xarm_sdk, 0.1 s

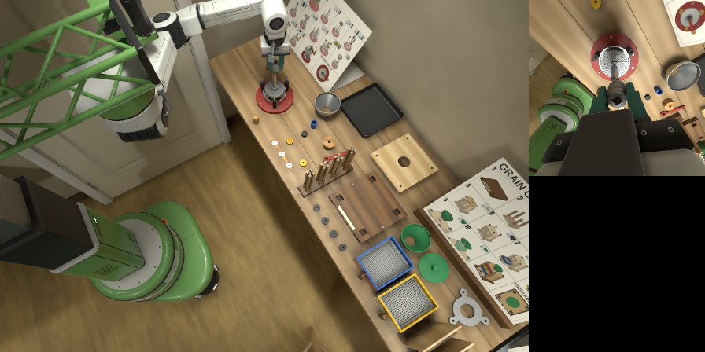R 810 177 210, 0 0 -100, 89 -46 0, 32. Base. Camera 398 -536 1203, 15 34 -93, 86 -50 -4
arm.set_servo_cartesian([809.7, 176.5, 210.4, 179.8, 0.0, 62.4])
arm.set_gripper_position(291)
base.move(0.0, 0.0, 0.0)

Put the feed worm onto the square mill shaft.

arm.set_servo_cartesian([807.4, 181.8, 203.4, 180.2, -0.1, 62.2])
arm.set_gripper_position(8)
base.move(0.0, 0.1, 0.0)
